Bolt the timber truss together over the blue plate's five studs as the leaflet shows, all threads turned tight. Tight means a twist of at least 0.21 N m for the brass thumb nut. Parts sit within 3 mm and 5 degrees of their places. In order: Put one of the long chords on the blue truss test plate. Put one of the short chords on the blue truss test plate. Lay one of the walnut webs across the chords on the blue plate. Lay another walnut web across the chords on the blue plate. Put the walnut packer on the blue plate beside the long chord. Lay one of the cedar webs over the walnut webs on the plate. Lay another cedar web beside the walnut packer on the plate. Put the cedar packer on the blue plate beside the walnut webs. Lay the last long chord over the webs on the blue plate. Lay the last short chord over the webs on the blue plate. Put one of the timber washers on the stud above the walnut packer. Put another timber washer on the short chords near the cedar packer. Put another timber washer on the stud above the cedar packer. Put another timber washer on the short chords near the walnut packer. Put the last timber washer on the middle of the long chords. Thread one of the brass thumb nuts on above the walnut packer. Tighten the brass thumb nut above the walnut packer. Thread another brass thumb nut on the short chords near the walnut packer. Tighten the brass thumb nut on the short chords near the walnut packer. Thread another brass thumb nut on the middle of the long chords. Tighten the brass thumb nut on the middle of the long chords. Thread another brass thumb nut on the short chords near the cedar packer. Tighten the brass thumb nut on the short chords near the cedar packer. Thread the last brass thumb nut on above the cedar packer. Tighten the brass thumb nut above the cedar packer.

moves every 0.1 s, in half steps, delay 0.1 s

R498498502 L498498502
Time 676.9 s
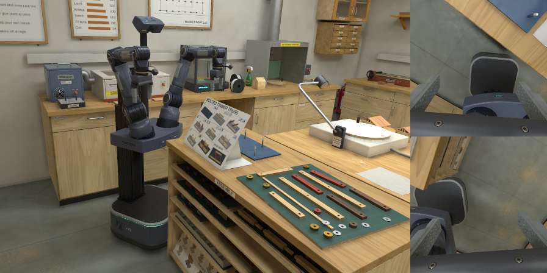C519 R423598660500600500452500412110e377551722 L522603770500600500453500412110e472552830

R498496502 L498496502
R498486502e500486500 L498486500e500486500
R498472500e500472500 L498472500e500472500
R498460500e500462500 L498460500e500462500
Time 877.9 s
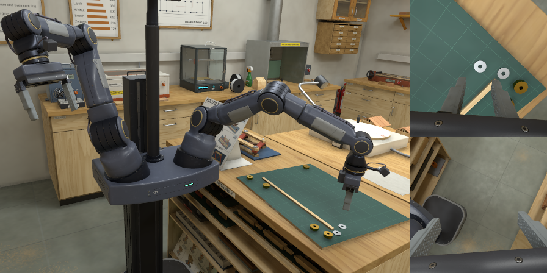C519 R404561455535591480452500413110e391519544 L628646497500600500453500412036e560559522

R500500500 L498576498
L498578498500500498500
L498564500
L498542502
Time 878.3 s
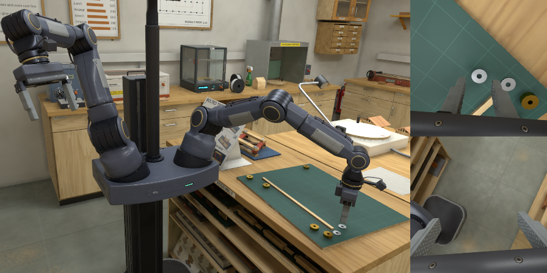C519 R404561455535591480452500413110e391519544 L627662496500600500453500412036e563567519

L498518500
hold
L498500500
hold
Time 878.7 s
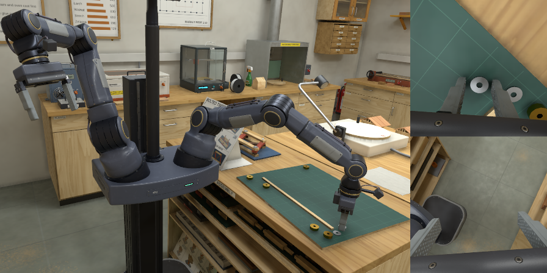C519 R404561455535591480452500413110e391519544 L627666496500600500453500412036e563568519

L498500500500500500477
hold
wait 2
L498500502
hold
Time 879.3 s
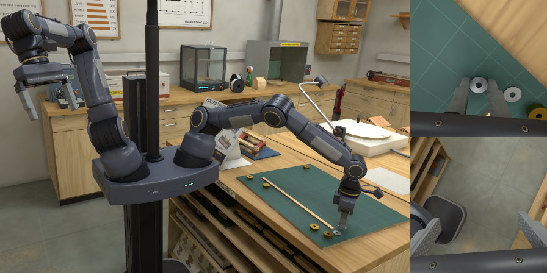C519 R404561455535591480452500413110e391519544 L627666496500600500453500412024e563568519

L499496504
L499476504
L499452506
L492436530
L486434560e480434524
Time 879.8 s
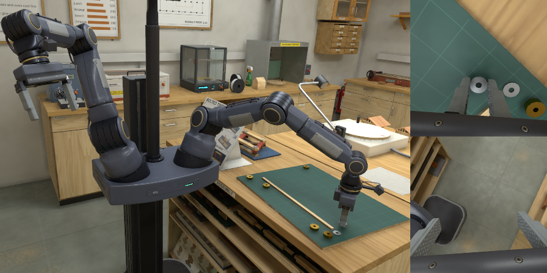C519 R404561455535591480452500413110e391519544 L627660497501600500453500412024e561562521

L482452593e483430536
L476474613e491436545
L475486621e494442550
L475488619e496450554
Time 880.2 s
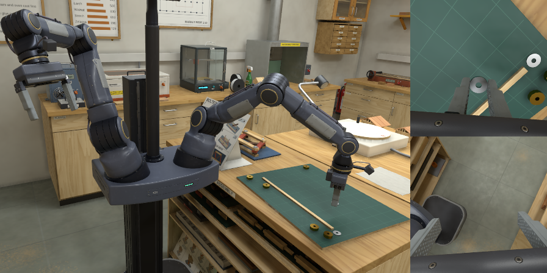C519 R404561455535591480452500413110e391519544 L623651518501600500453500412024e558547531

L475486621e497454558
L474486624e498458560
L473486622e498462560
L474486624e498466564
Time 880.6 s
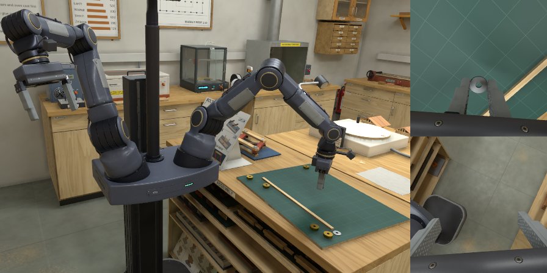C519 R404561455535591480452500413110e391519544 L617648544500600500453500412024e558537544

L473486622e498472564
L474486624500500500500e498476564
L475486619
L475486619
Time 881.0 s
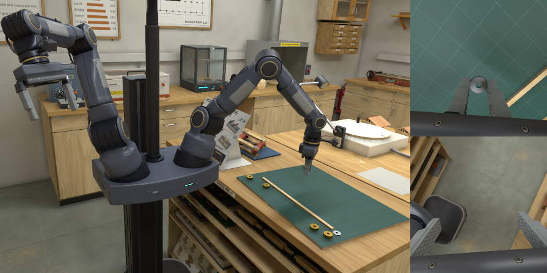C519 R404561455535591480452500413110e391519544 L612646570500600500453500412024e557532558

L475488619
L473486622
L475486619
L474486624
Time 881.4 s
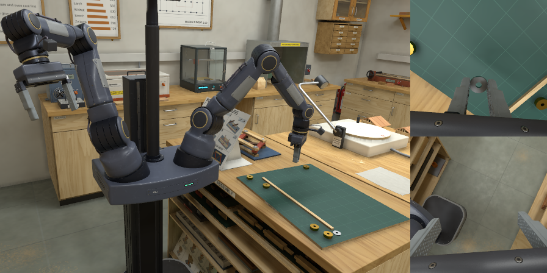C519 R404561455535591480452500413110e391519544 L606643595500600500453500412024e557530571

L474488624e511508543
L473486622e514512540
L475486621e516516542
L475486619e519522545
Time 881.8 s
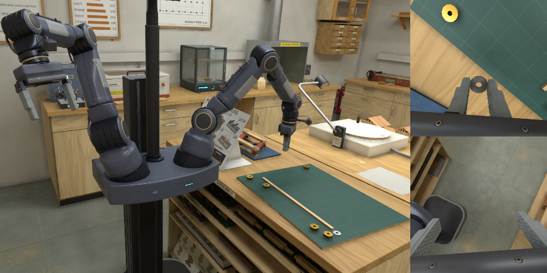C519 R404561456536591480452500413110e391519544 L601640622500600500453500412024e559532580

L475488619
L475488621
L475488621
L475486619
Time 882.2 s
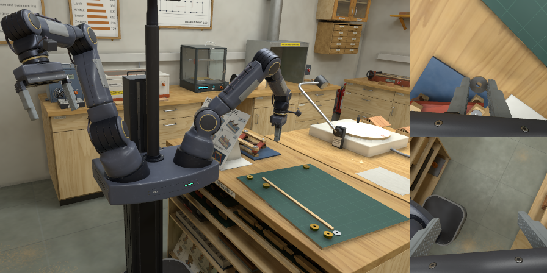C519 R404561456536591480452500412110e391519544 L595638648500600499453499412024e564539592

L473486622
L475488619
L475496611
L477506600
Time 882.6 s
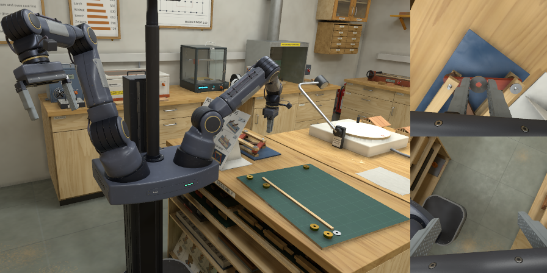C519 R404561456536591480452500412110e391519544 L590635674500600499453499412024e566549608

L485518566
L493526534e505534525
L498518509e507518507
L498506500
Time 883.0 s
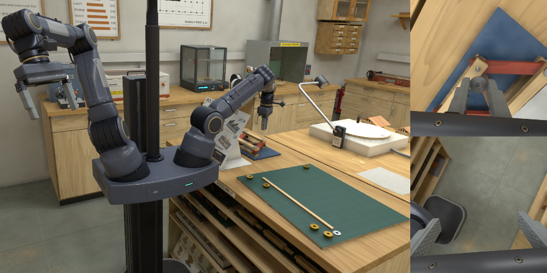C519 R404561456535591480452500413110e391519544 L587640687500600499453499412024e567557615

hold
hold
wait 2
L499498494
hold
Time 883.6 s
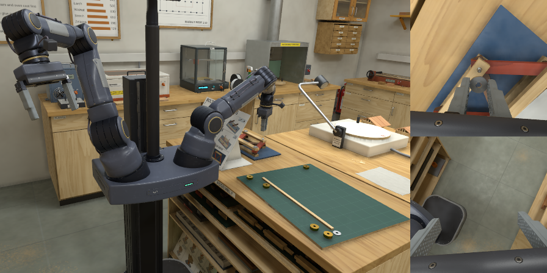C519 R404561456535591480452500413110e391519544 L587640687500600500453500412024e567557615

L499496496
hold
hold
L500516498500500498500
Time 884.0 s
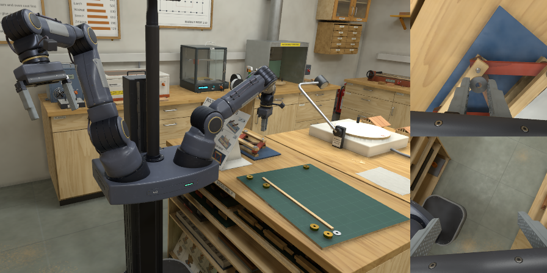C519 R404561456535591480452500413110e391519544 L587640686500600500453500412024e567556615

L502532500
L500540500
L500538500
L500530498
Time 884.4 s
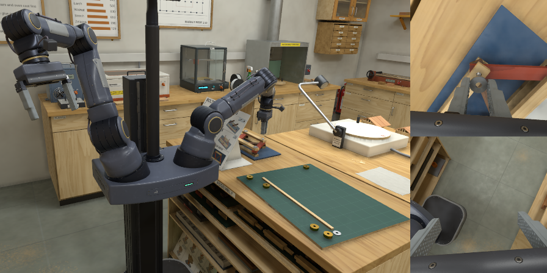C519 R404561456535591480452500413110e391519544 L588647686501600499453500412024e568560616

L500522498
L498516498
L498514498
L500512498
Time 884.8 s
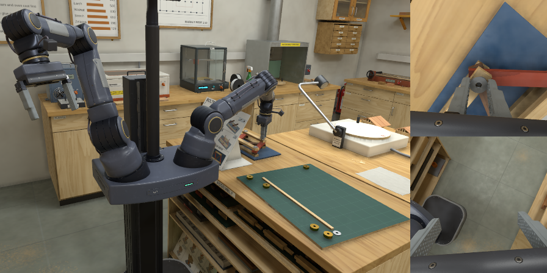C519 R404561456535591480452500413110e391519544 L588652686501600500453500412024e569562617

L500512498
hold
hold
hold
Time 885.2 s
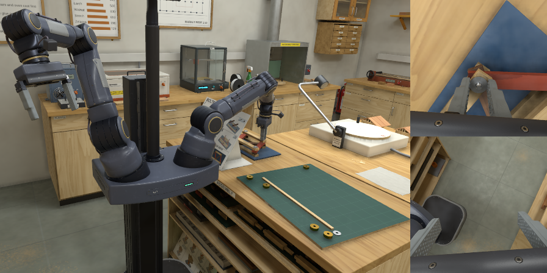C519 R404561456535591480452500413110e391519544 L588654686501600500453500412024e569563617

L498500498500500500510
L498500498500500500508
hold
hold
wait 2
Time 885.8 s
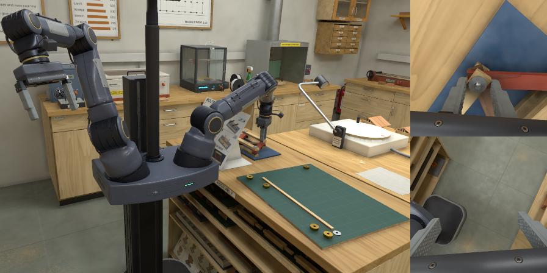C519 R404561456535591480452500413110e391519544 L588654686501600500453500412032e569563617

hold
L500482498
L499458496
L503450465500502500500
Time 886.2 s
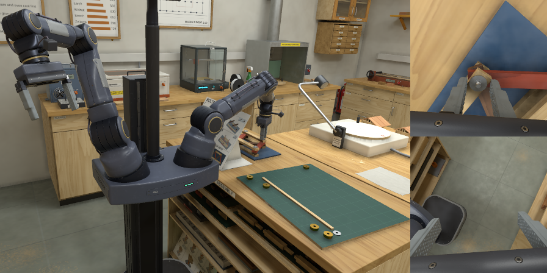C519 R404561456535591480452500413110e391519544 L588650686501600500453500412032e568560616

L509460425500506500500
L516476395500508500500e503438422
L517490382500510500500
L518496376500510500500
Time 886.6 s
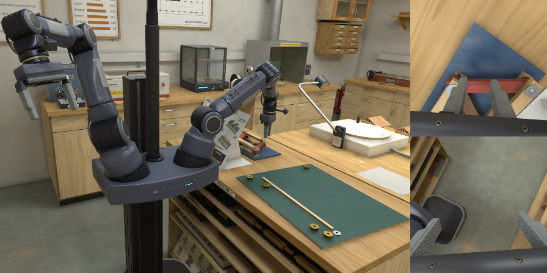C519 R404561456535591480452500413110e391519544 L591645665501600500448500415032e568547601

L514498379500508502500
L516498374500508502500
L516500378500510500500
L518500376500510500500
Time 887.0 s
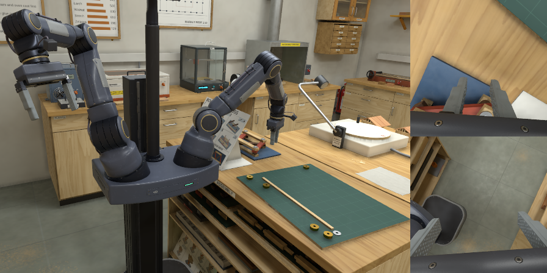C519 R404561456535591480452500413110e391519544 L595645639501600500442501418032e563536587

L518500374498510500500e475470446
L516498378498508500500
L517498380500508500500
L516500378500510500500
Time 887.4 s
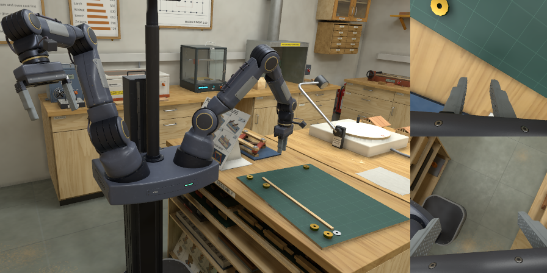C519 R404561456535591480452500413110e391519544 L599645612501600500437501423032e557530576

L516500376500510500500
L516500376498510500500
L516500378498508500500e492498449
L518500376500508502500
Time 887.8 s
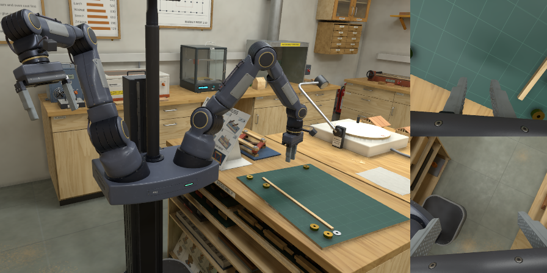C519 R404561456535591480452500413110e391519544 L603645586501600500431501427032e554528567

L518498376500510500500
L516500376500510500500
L517500380498510500500
L518500376498510500500
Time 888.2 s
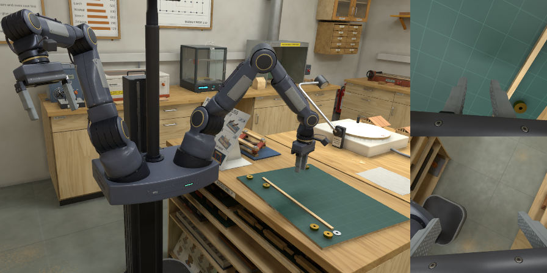C519 R404561455535591480452500413110e391519544 L607645559501600500426501433032e553530554

L517500380500508500500
L518500376500510500500e496526431
L516500378498510500500e497530433
L517498380498508500500
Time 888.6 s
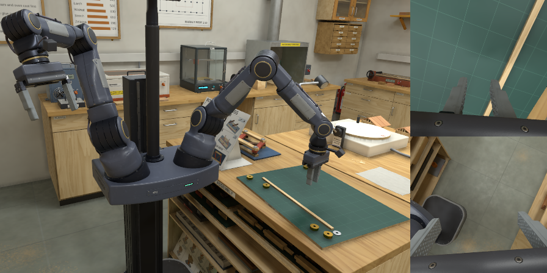C519 R404561455535591480452500413110e391519544 L611645532500600500422500438032e553535540

L517498380500508498500
L517500380500510498500
L517500380498510500500
L518500384498508500500
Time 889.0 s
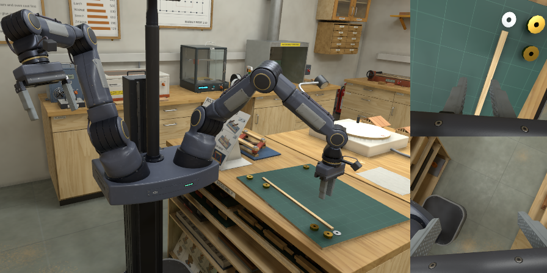C519 R404561455535591480452500413110e391519544 L615645505500600501418501443032e553544528

L515500393500508500500
L512498416500508500500
L507498445
L503498473498502498500
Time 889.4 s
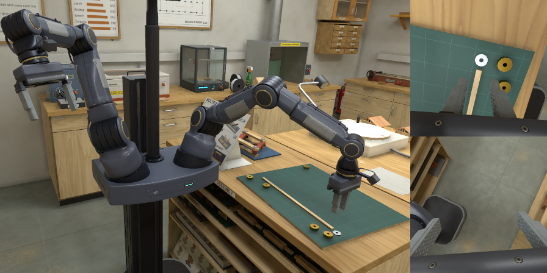C519 R404561455535591480452500413110e391519544 L618645487500600501415500447032e555554520

hold
L500498500
hold
L500500502
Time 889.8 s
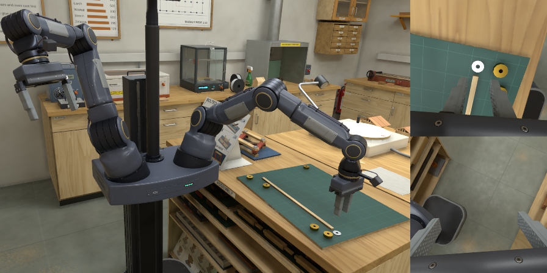C519 R404561455535591480452500413110e391519544 L618645485501600500415501448032e555555520

L500514502
L500530502
L500552502e507530486
L501566504e511538484
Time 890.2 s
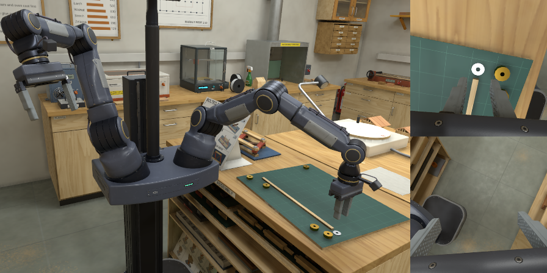C519 R404561455535591480452500413110e391519544 L619652485501600500415501448032e556558519

L501564504
L500550502
L498540502
L498528502
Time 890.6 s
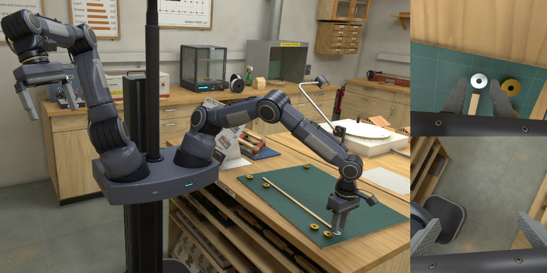C519 R404561455535591480452500413110e391519544 L619664486501600500415501448032e559565517

L498516500
L500504500
L500502500
hold
L500502500500500500481
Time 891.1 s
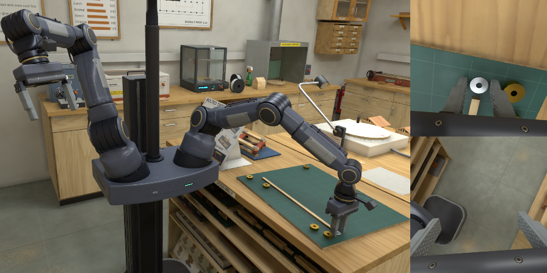C519 R404561455535591480452500413110e391519544 L619666486500600500415500448032e559566516

hold
hold
hold
hold
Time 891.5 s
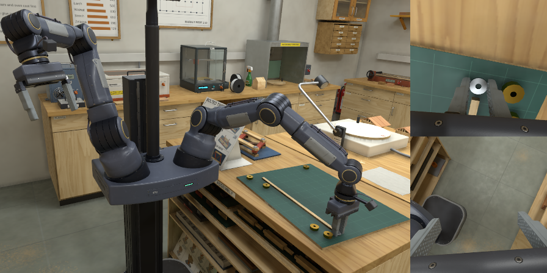C519 R404561455535591480452500413110e391519544 L619666485500600500415500448024e559567516

hold
L499500504
L499482504
L499458504
L493436526
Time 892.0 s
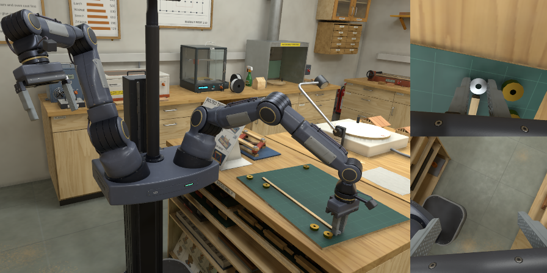C519 R404561455535591480452500413110e391519544 L619662486500600500415500448023e559564517

L486432560
L478448592
L471472612e483428548
L468486625e486436552
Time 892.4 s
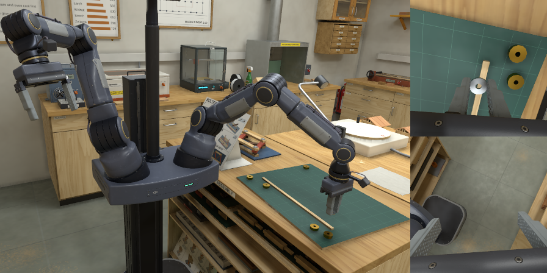C519 R404561455535591480452500413110e391519544 L615652503501600500415500448023e555547526

L468488625e491442559
L468488627e495446564
L470488624e495454564
L468488625e493458569
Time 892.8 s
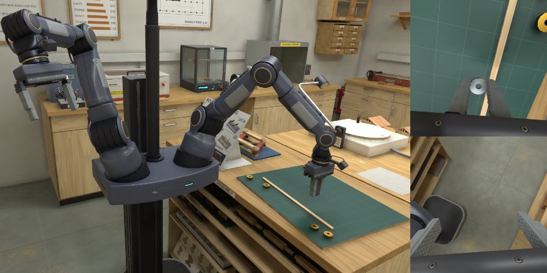C519 R404561455535591480452500413110e391519544 L608649530501600500415500448023e553535540

L468486625e492462571
L468486625e492466571
L470488624e492472571
L469488622e489476569
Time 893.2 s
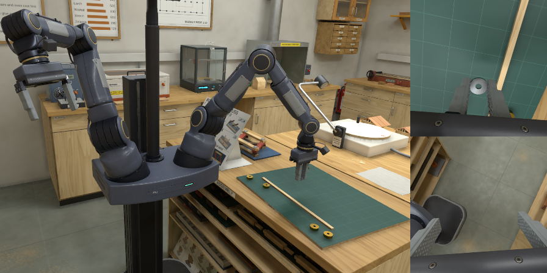C519 R404561455535591480452500413110e391519544 L601647557500600500415500448023e551528556

L468486625e487478568
L469486622e488482564
L470488624e488488562
L470488624e489492555
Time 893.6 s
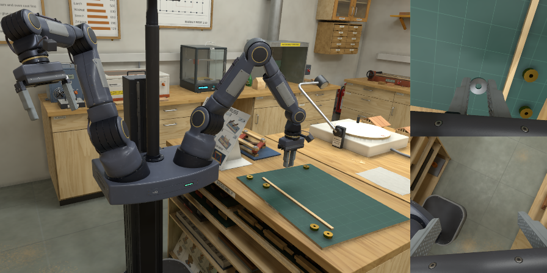C519 R404561455535591480452500412110e391519544 L594644583500600500415500448023e548524570

L468488625e491496549
L469488622e496498542
L469488622e505504534
L470488624
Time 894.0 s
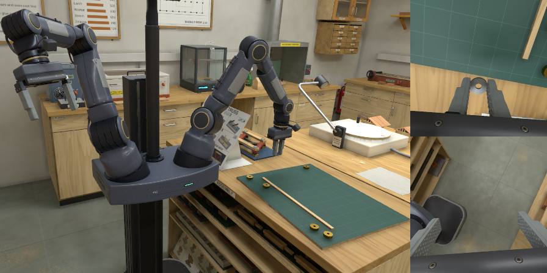C519 R404561456536591480452500413110e391519544 L588642610500600500415500448023e547523580

L470488624
L467488619500498500500
L463488620500494500500
L457488619500488500500
